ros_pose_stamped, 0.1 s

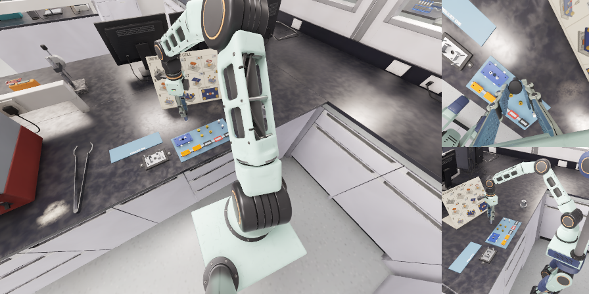R 584 75 1010, 0 1 -100, 91 -42 -1, 31. Base. Camera -14 109 1530, 52 -20 -83, -37 -93 0
pose: {position: {x: 0.5842, y: 0.0752, z: 1.0099}, orientation: {x: -0.844, y: -0.537, z: 0.000, w: 0.003}}
gripper: {position: 0.0308}
base: {forward: 0.0000, left: 0.0000, turn_left: 0.000}

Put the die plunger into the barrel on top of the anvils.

pose: {position: {x: 0.5793, y: 0.0191, z: 1.0099}, orientation: {x: -0.844, y: -0.537, z: 0.002, w: 0.002}}
gripper: {position: 0.0214}
